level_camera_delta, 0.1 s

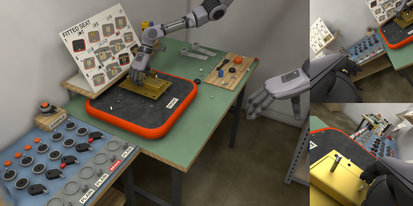R -81 792 1187, 1 100 0, -51 1 -86, 48, tips 15 14 125, 23 77 125, 5 77 125, -13 77 122, -34 76 109. L 294 494 573, -2 100 -8, 97 0 -25, 96, tips 15 12 123, 26 -105 124, 5 -106 125, -16 -106 122, -40 -102 103. Base. Camera 893, -2 62 79, 100 3 0

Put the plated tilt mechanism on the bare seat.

R489502477500499498485t502541487i498479495m500489497r500495499l499497500 L499499500500500500500t500500500i500500500m500500500l500500500 B500500500
